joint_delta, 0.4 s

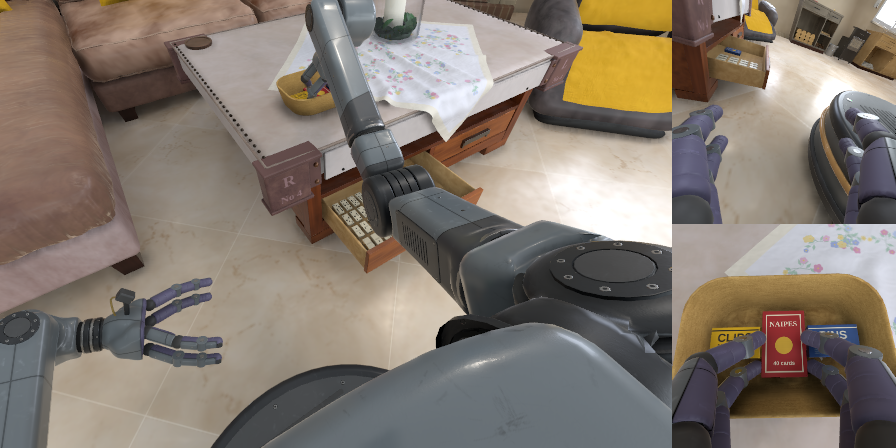R joints 53 15 6 62 12 -84 78, 870 -490 355, 53 0 -85, 0 -100 0, 43, tips 22 -32 176, 22 31 175, -22 39 177, -22 -39 177. L joints 1 23 -10 106 93 -93 30, 474 42 190, -22 -91 -34, -95 12 29, 151, tips 22 88 176, 22 -88 176, -22 -88 176, -22 88 176. Torso joints 115. Camera 113 -41 820, 53 -34 -78, -55 -84 0

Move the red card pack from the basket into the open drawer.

R505501500501500495500502t500499500i500501500m500477495r500523495 L500500500500500500500500
